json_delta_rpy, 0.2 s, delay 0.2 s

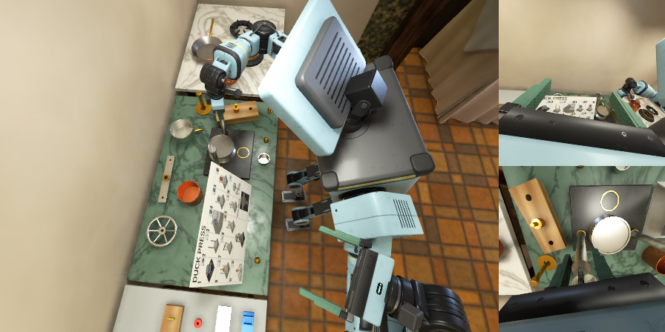R 472 -274 980, 0 1 -100, -3 100 1, 39. L 265 332 1329, 87 -47 -15, -46 -88 8, 110. Base. Camera 390 316 1801, -3 -37 -93, -100 8 0

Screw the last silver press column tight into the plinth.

{"right": {"position": {"x": -0.5, "y": 0.3, "z": 0.0}, "rotation": {"roll": -0.2, "pitch": -0.4, "yaw": 9.4}, "grip": 0.32}}
